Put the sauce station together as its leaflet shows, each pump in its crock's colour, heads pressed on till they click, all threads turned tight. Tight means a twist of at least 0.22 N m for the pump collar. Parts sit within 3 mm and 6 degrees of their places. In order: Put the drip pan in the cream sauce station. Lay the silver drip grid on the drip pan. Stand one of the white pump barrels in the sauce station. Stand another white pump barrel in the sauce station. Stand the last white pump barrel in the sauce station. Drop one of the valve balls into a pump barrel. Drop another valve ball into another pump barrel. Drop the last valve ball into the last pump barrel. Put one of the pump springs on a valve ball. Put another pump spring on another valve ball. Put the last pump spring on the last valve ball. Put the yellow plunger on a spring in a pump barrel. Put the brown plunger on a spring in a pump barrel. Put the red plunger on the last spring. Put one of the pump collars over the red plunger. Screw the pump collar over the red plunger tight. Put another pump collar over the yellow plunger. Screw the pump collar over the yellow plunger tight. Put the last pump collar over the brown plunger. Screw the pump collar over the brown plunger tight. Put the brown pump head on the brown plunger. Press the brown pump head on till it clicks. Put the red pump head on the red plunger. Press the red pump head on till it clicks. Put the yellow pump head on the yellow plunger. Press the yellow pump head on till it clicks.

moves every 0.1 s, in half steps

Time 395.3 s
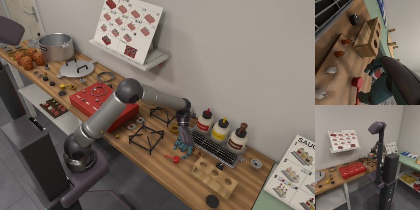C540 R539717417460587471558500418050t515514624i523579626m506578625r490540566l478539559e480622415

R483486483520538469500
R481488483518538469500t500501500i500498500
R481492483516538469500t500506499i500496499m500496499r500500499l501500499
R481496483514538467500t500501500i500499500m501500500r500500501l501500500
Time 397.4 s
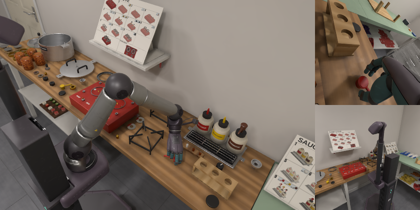C540 R536722413500600500506500400044t515518624i524576626m506577625r490540566l479539559e471614411

R500528498t500505500i500494500m500495500
R498516498
Rt500505500i500494500m500495500
Rt500504500i500494500m500495500
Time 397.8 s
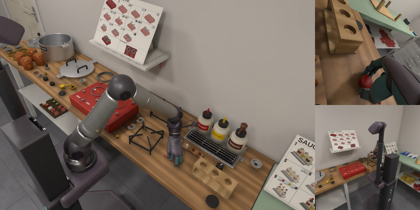C540 R536727413500600500506500400036t515521624i524571626m506572625r490540566l479539559e473616412

Rt500504500i500494500m500495500
Rt500504500i500494500m500495500
Rt500505500i500494500m500495500
Rt500502500i500496500m500495500
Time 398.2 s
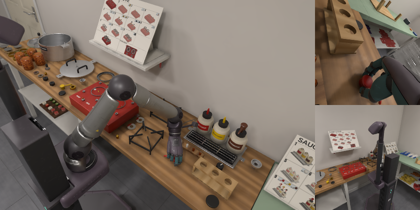C540 R536727413500600500506500400025t515525625i524565626m506566625r490540566l479539559e473616412

Rt500499500i500499500m500495500
Rt500503499i500497499m500499499
Rt501513497i499493498m500497498r500500498l500500499
R498496500t502521495i499490497m500494497r500500497l500500497
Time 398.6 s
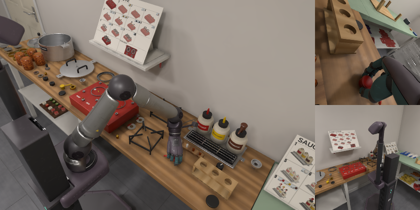C540 R536727413500600500506500400024t515525625i524563626m506564625r490540566l479539559e473616412

R500474500500494500500t502519495
R502448502500486500500i498490497m500493497r500500497
R509416511500474500500i498489497m500492497r500500497l501501498
R517394523500462500500t502517495l501501498
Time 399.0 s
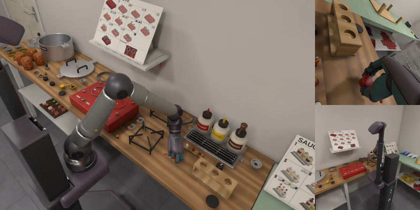C540 R537723413500600500510500400021t515528624i524563626m506564625r490540563l479539556e469613410

R530384538500454500500r500500497l500501498
R539386551500450500500t502518495i498489496r500500497l500500498
R548394563500450500500t503519494m499491497l500500498
R556400570500450500500r500501497l500500498
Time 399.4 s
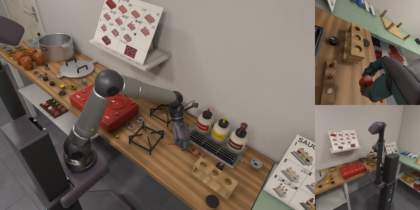C540 R541705419500600500533500406020t514528624i525562626m507564625r490540559l479540554e462609408

R561408578500448500500t503520494i497489496l500501498
R565416582500448498500i497488496
R568424587502448498500m500491496r499501499l500501499
R570430589502448498500t503523493i498487496m500490496
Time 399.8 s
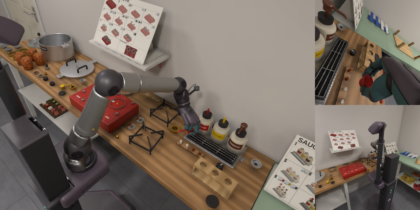C540 R552690434500600500561500421020t515528624i524562626m506563625r490541557l478541552e463609409

R572434591500448500500r499501499
R574438593500450500500r500502499
R576444595500450500500e548534529
R576448597502450498500
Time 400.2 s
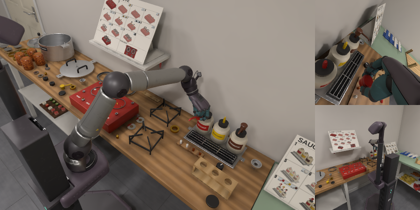C540 R564680449499600500580501440020t515528624i524562626m506563625r490543556l478542551e469613412

R576454597502450498500
R574460593502450498500
R565472580500458498500
R552482564500466498500
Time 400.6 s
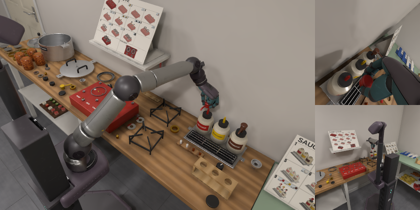C540 R576673464499600500593501464020t515528624i524562626m506563625r490543556l478542551e478621417

R532492538
R515496519
hold
hold
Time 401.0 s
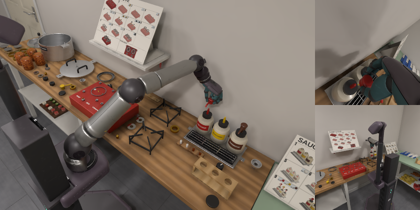C540 R580672469500600500596500472020t515528624i524562626m506563625r490543556l478542551e482625420

hold
hold
R498512500508506497500
R498528502512514493500
R498540502512514493500
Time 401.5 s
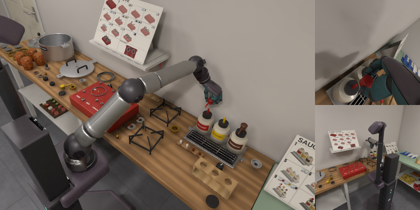C540 R580674469501600503595500470020t515528624i524562626m506563625r490543556l478542551e482625419

R498544500t504522492i497487495
R500538500504504498500
R500530498
R498520498
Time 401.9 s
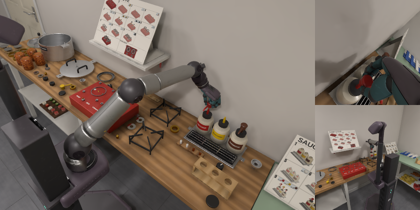C540 R580680470503600506594499466020t516528624i524562626m506563625r490543556l478542551e481624419

R498512498
hold
hold
hold
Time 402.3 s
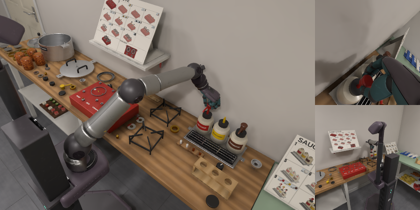C540 R580682470503600506594499466020t516528624i524562626m506563625r490543556l478542551e482625418

hold
R496500498
R496504498
R496506498
R498508498
R498508498
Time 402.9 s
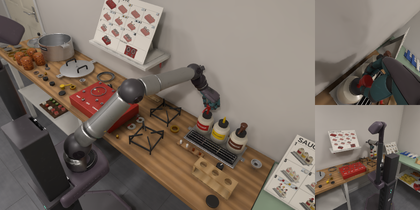C540 R580683470503600506594499466020t516528624i524562626m506563625r490543556l478542551e482624418

R498510498
R498510498
R498510498
Rt502522493
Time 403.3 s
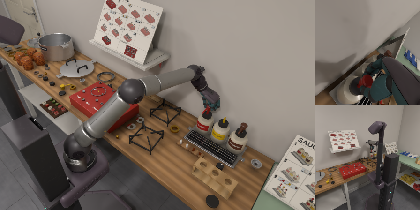C540 R580684469504600506594499466020t516528624i524563626m506563625r490543556l478542551e482624418

hold
hold
R498512500t502528490i498483494m499488494
R498514498t503529489m499487494
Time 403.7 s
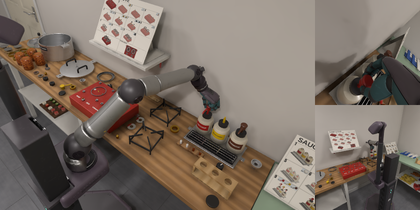C540 R580685469504600507594499466019t515528624i524562625m506563625r490543556l478542551e482625418

R496518498t503530489i497483494
R496520498
hold
R498518498
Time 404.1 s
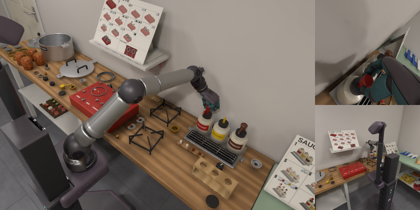C540 R580686469504600507594498466019t515529624i524562625m505562624r490543556l478542551e482624418

R498512498
R498506498
R498504498
R498502498
hold
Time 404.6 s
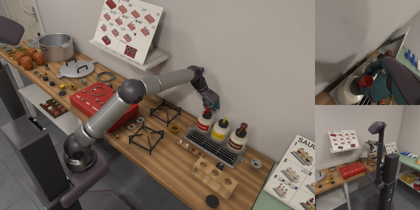C540 R580685469504600507594499466019t515529624i524562625m505562624r490543556l478542551e482625418

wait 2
R498502498t502516496i499491498m500494498
R498500498t500499500i500499500m500499500
Rt500498500i500502500m500502500
Rt500496500i499504500m500504500
Rt500491500i500513500m500511500r500499502l500499501
R498496500t500490500i500513500m501512501r500497503l500500503
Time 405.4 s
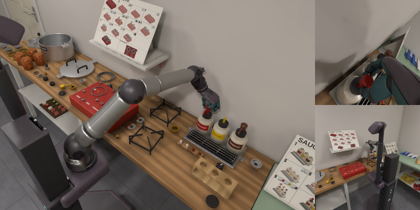C540 R580686469503600506594499466029t515524624i524567626m505567625r490543556l478542551e482625418

R498478500496496502500t500494500i500508499m501508500r500499505l501498505
R498460500494492504500t500499500r500499503l500499503
R498452500490482505500i500499500r500500502l501497504
R498458500490474505500r500501504
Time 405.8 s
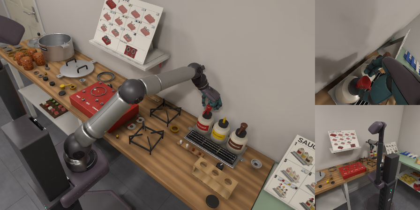C540 R580681469502600504595500469042t515518624i524575625m506575625r490541561l478540556e482625418

R498472500492476503500r500500504l501499503
Rt500505500i500495500m500496501r500499505l500501502
R498492500i500494500l500501502
Rt500505500i500494500m500496500
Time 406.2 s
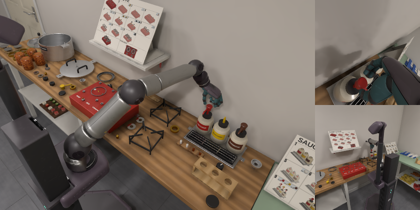C540 R580678469500600500598500479038t515520624i524572626m506574625r490540565l479539559e482625417

Rt500504500i500494500m500495500
Rt500504500i500494500m500495500
Rt500504500i500494500m500495500
Rt500504500i500494500m500495500
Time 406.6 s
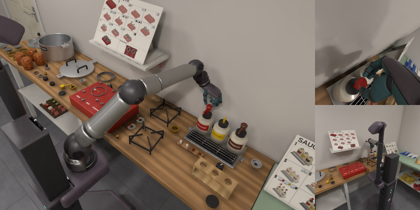C540 R580678469500600500598500479025t515526624i524564626m506567625r490540566l479539560e482625417

Rt500504500i500494500m500495500
Rt500505500i500494500m500495500
Rt500505500i500495500m500495500
Rt500505500m500495500
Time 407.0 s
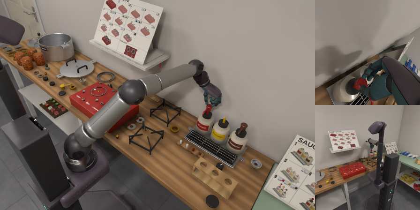C540 R580678469500600500598500479013t515531624i524557626m506561625r490540566l479539560e482625417

Rt500505500m500495500
Rt500505500
Rt500505499i499498499m500497499r500500499
R496502500t500502500i500500499m500499500
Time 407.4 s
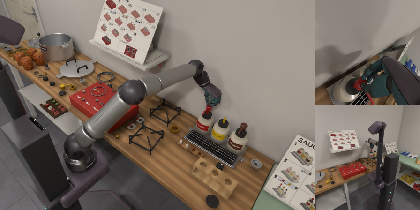C540 R580678469500600500598500479004t515537624i524555626m506556625r490540566l479539560e482625417

R494506500
R494510500i500501500
R496516498e496500506
R498522498
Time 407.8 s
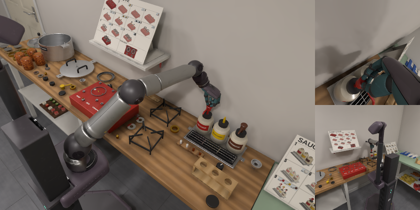C540 R580679469500600500598500479003t515537625i524555625m506556625r490540566l479539560e482624417

R498532498500502500500i500501501
R498544498500504502500t500501500
R498552498
R498552498498504504500i501502501m501502501
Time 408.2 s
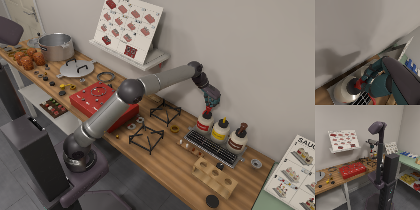C540 R580680469502600501598499478004t515536625i523554625m506554625r490540566l479539560e482625418

R498540498t500503499i501503501
R498524498
R498506498i501504501m500503501
R500492498t500504499
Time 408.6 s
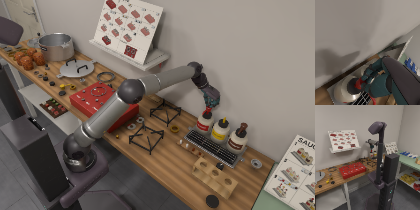C540 R580680469501600501597499477004t515536625i524554625m507555625r490540566l479539560e482625418

R498480498i501504502m500503502
R498478498
Rt500499500i500501500m500500501
Ri499498499m500498499
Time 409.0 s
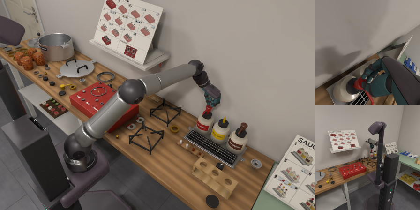C540 R580678469500600500597500477004t515540624i525558627m507558626r490540566l479539560e482625418

Ri499498499
hold
hold
R488490501502494498500
R476482506504486494500t500493500i500506500m500506500
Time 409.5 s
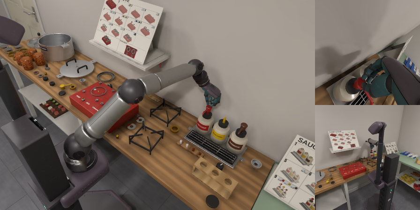C540 R580678469500600500597500477004t515538624i524556626m507556625r490540566l479539560e482625418

R453480513511474487500t500482500i500518500m500518500
R433486520513464481500t500480500i500519500m500520500
R416494525518456477500
R408498528518452473500m500506500
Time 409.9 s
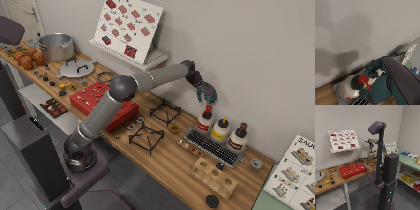C540 R573675472507600505599494491037t515521624i524573626m507573625r490540566l479539560e473615410

R404502530518450473500
R402504530516450471500
R400506531514450471500
R398506531514450473500
